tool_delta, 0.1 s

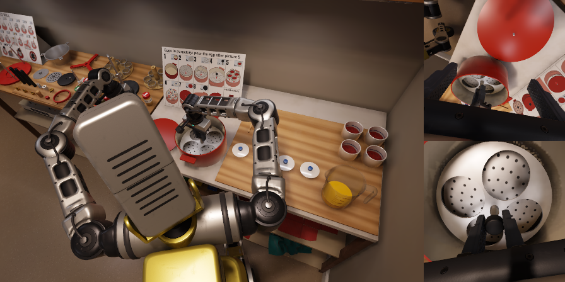R -153 879 657, 0 100 0, -84 0 54, 25. L -392 733 686, 32 95 -2, 5 0 100, 110. Base. Camera 964, -9 81 58, 99 12 0

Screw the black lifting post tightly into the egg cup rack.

R500500508500500549475 L500500500 B500500500
